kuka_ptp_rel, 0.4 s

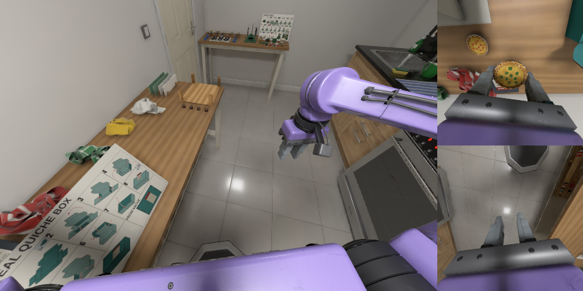R joints 158 66 44 129 -24 -111 89, 361 -250 329, -1 0 -100, -1 100 0, 30. L joints 156 24 -85 122 66 -39 -67, 121 634 174, 13 16 -98, -81 58 -1, 65. Torso joints 823. Base. Camera 126 -8 693, 62 -7 -78, -11 -99 0

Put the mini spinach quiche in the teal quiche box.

R: PTP_REL {A1 -0.03, A2 -0.10, A3 0.04, A4 0.00, A5 0.01, A6 0.06, A7 0.01}
L: PTP_REL {A1 -2.52, A2 9.14, A3 -13.29, A4 5.27, A5 21.17, A6 -4.74, A7 -13.85}
L: GRIP(63.7)
